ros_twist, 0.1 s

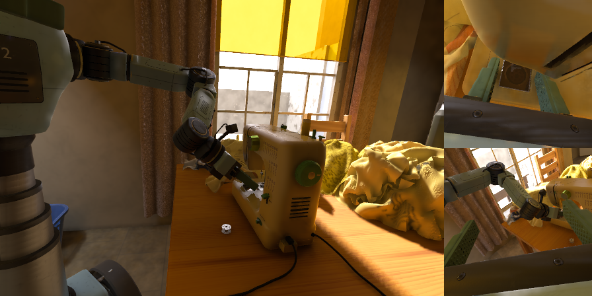R 433 -41 364, -16 98 -7, 98 15 -12, 110. L 494 388 64, 55 56 -62, 74 -67 4, 47. Camera 735 -111 295, -54 80 -24, 82 57 5

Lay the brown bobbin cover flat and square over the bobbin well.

right_twist: {linear: {x: 0.000, y: 0.000, z: 0.000}, angular: {x: 0.00, y: 0.00, z: 0.00}}
right_gripper: {position: 0.110}
left_twist: {linear: {x: -0.010, y: -0.007, z: 0.031}, angular: {x: 0.00, y: 0.00, z: 0.00}}
left_gripper: {position: 0.054}
